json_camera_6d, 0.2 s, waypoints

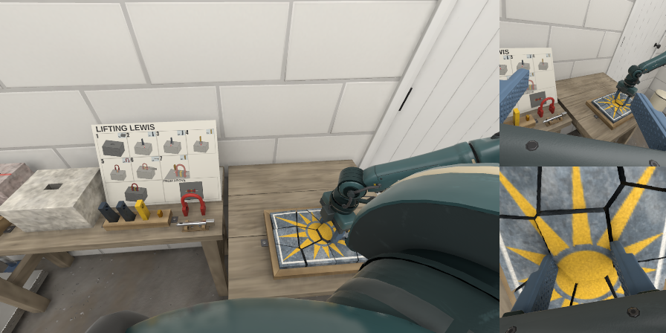R 246 195 620, -1 75 66, 22 65 -73, 58. L -391 83 133, 59 -47 65, 80 37 -46, 110. Base. Head -32 42. Camera 1374, 0 -74 -67
{"right": {"position": [0.246, 0.195, 0.620], "rotation": [0.975, -0.143, 0.170, 0.222, 0.649, -0.728], "gripper": 0.058}, "left": {"position": [-0.391, 0.083, 0.133], "rotation": [0.024, -0.801, -0.598, 0.804, 0.371, -0.465], "gripper": 0.110}, "base": [0.000, 0.000, 0.000], "head": [-0.557, 0.733]}

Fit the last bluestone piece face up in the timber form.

{"right": {"position": [0.246, 0.197, 0.621], "rotation": [0.977, -0.147, 0.157, 0.215, 0.649, -0.730], "gripper": 0.068}, "left": {"position": [-0.391, 0.083, 0.133], "rotation": [0.024, -0.801, -0.598, 0.804, 0.371, -0.464], "gripper": 0.110}, "base": [0.000, 0.000, 0.000], "head": [-0.554, 0.733]}
